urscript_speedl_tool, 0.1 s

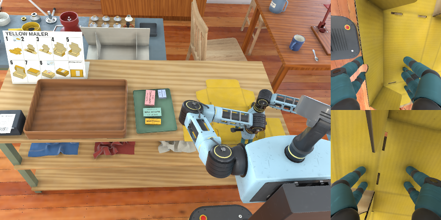R 560 1258 892, 0 100 0, -96 0 -26, 80, tips 19 -48 131, 19 48 131, -19 48 131, -19 -49 132. L 471 1206 771, -2 96 27, -6 -27 96, 76, tips 19 43 131, 19 -49 130, -19 -49 130, -19 42 131. Base. Camera 1275, 5 79 61, 100 -7 0

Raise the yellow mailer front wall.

speedl(in_tool([0.000, 0.000, 0.000, 0.00, 0.00, 0.00]), a=5) # right
rq_move(79) # right
set_thumb([0.000, 0.000, 0.000]) # right
set_index([0.000, 0.000, 0.000]) # right
set_middle([0.000, 0.000, 0.000]) # right
set_ring([0.000, 0.000, 0.000]) # right
speedl(in_tool([0.003, 0.081, -0.005, 0.39, 0.02, -0.03]), a=5) # left
rq_move(77) # left
set_thumb([0.000, 0.020, 0.000]) # left
set_index([0.000, 0.000, 0.000]) # left
set_middle([0.000, 0.000, 0.000]) # left
set_ring([0.000, 0.012, 0.000]) # left
set_base([0.000, 0.000, 0.00])
